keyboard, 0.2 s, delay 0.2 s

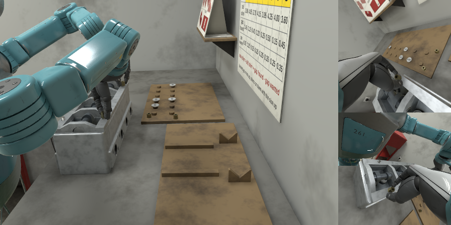R -183 279 709, -1 100 0, -58 0 81, 10, tips 15 29 125, 15 65 125, 6 43 73. L -178 279 997, 0 100 0, -44 -1 -90, 10, tips 15 -29 124, 16 -65 125, 6 -44 74. Base. Camera 430, -2 38 93, 100 4 0

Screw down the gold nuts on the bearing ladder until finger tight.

R> w1 q14 x10 thumb 0 2 0 index 0 -3 0 L> d1 r1 w1 q14 x8 thumb -1 -2 0 index 0 4 0
